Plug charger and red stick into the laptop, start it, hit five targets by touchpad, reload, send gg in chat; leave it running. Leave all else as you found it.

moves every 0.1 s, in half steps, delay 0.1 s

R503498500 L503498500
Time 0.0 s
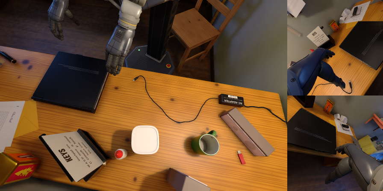C567 R409621395500600500445500416096t515488623i521606624m504606625r487607622l472604602e405614478 L477605339500600500555500584096t515512623i521394624m504394625r487393622l472396602e487603418

Lm500502500
L503500500i498500500m500519499r500511501l500502501
Li496500500m500544485r500542494l502524507
Li495500500m501556462r502564467l506554496
Lm502542456r503552448l507562468
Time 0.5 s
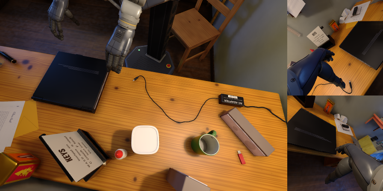C567 R409621395500600500445500416096t515488623i521606624m504606625r487607622l472604602e405614478 L477606339500600500555500584086t515512623i518395624m504426618r487421620l473410608e487603418

Li498500500m502519468r502524453l504539454
hold
Lm501501493l500499483
Lm500500495r500500498
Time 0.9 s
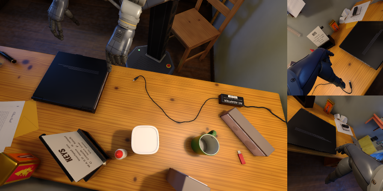C567 R409620395500600500445500416096t515488623i521606624m504606625r487607622l472604602e405614478 L477606339500600500555500584071t515512623i516395624m506456579r490460568l478461564e487603418

Rm500498500 Lr500500498
Ri498500500m500481499r500489501l500498501 Ll501500499
Ri496500500m500456485r500458494l502476507 Ll501500499
Ri495500500m502444462r502436467l506446496
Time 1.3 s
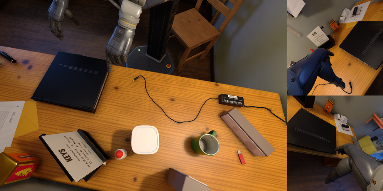C567 R409621395500600500445500416096t515488623i521606624m504601625r487605622l472604603e405614478 L477606339500600500555500584072t515512623i516395624m506456574r490460566l478461560e487603418

Rm502458456r503448447l507438468
Ri498500500m502481468r502475456l504461454
Rl502488462
Rm500498493
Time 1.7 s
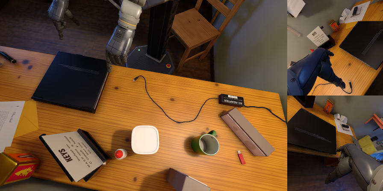C567 R409620395500600500445500416071t515488623i516604624m506544580r490539572l478538570e405614478 L477606339500600500555500584072t515512623i516395624m506456574r490460566l479461560e487603418

Rm500500495r500501495l501500494
Rr500500498l500500498 L504502502500498500500
Rr500500498 L504512505501490502500
Rr500500498 L507530509505478504500
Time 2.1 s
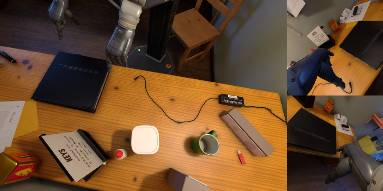C567 R409621395500600500445500416072t515488623i516605624m506544574r490540568l479539560e405614478 L477606339500600500553500585072t515512623i516395624m506456574r490460566l479461560e487603418

Rr500500498 L513546513506468505500
L519558515508456507500
Rr500501499 L527562515503448508500
L533560513499448508500e534548550
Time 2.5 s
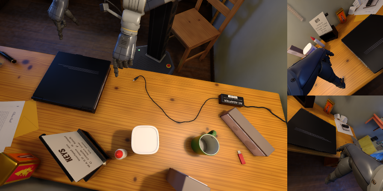C567 R409621395500600500445500416072t515488623i516605624m506544574r490539567l478539560e405614478 L479615342496600504533497594072t515512623i516394624m506456574r490460566l479461560e490610424

L537552509496450508500
L538540503492456506500
L533526500491466505500
L523514500494476505500
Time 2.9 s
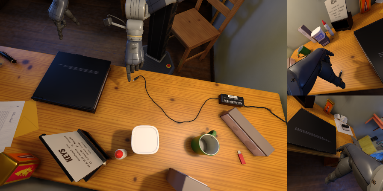C567 R409620395500600500445500416072t515488623i516605624m506544574r490540566l478539560e405614478 L487628343489599497493502600072t515512623i516394624m506456574r490460566l479461560e498621434

L513506500497488502500
hold
hold
hold
hold
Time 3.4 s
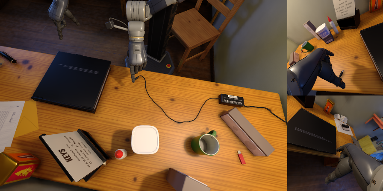C567 R409621395500600500445500416072t515488623i516605624m506544574r490540566l478539560e405614478 L489629343488599494485504599072t515512623i516394624m506456574r490460566l479461560e501624436

hold
L504498502
hold
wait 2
R498502484500496500500t500508501i499492501 L504504502500494503500t500492501i500508501
